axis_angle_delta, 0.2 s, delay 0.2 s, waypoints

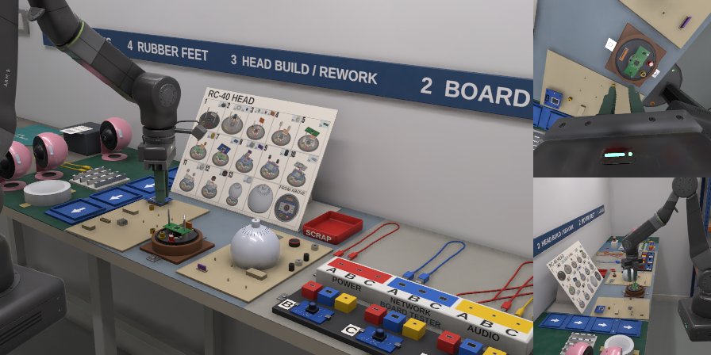R 415 -179 112, 0 0 -100, -91 -42 0, 22. Base. Camera -630 -959 596, 84 43 -33, 45 -89 1

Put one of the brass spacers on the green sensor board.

position: 1.3 4.0 -6.4; rotation: 0.01 0.00 1.00 31.2; gripper: 2.2
base: 0.0 0.0 0.0
